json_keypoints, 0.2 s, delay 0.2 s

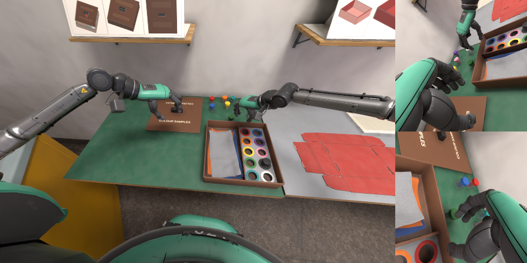R 584 -134 118, 16 -9 -98, 65 76 4, 43, tips 15 18 125, 24 76 126, 7 76 126, -10 40 66, -21 39 59. L 455 163 227, 13 -20 -97, -54 81 -24, 50, tips 15 -14 124, 21 -79 126, 4 -79 125, -13 -79 122, -28 -82 109. Base. Head 8 46. Camera 120 11 560, 62 10 -78, 14 -99 -1
{"right": {"points": [564.1, -122.8, 236.1, 563.4, -157.6, 117.1, 604.0, -110.0, 119.4], "thumb": [14.9, 18.1, 124.9], "index": [24.0, 75.8, 126.1], "middle": [6.8, 75.7, 125.5], "ring": [-9.6, 40.0, 66.2], "little": [-21.1, 39.0, 59.5]}, "left": {"points": [439.4, 186.5, 343.7, 436.2, 191.1, 218.8, 473.7, 134.3, 235.4], "thumb": [14.6, -14.2, 124.2], "index": [20.7, -79.4, 125.6], "middle": [3.7, -79.1, 125.3], "ring": [-12.9, -79.4, 122.0], "little": [-27.7, -81.5, 109.3]}, "base": [0.0, 0.0, 0.000], "head": [0.140, 0.803]}

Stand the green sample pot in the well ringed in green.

{"right": {"points": [607.1, -100.7, 224.6, 613.3, -136.2, 105.8, 646.4, -82.1, 108.3], "thumb": [15.1, 18.5, 124.9], "index": [24.0, 75.9, 126.0], "little": [-20.9, 38.9, 59.5]}, "left": {"points": [439.3, 186.7, 343.9, 435.9, 191.3, 219.0, 473.6, 134.2, 235.7], "thumb": [14.7, -13.9, 124.2], "index": [20.7, -79.6, 125.6], "middle": [3.7, -79.2, 125.3], "ring": [-12.9, -79.6, 122.0], "little": [-27.7, -81.7, 109.3]}, "base": [0.1, 0.0, 0.000], "head": [0.141, 0.803]}
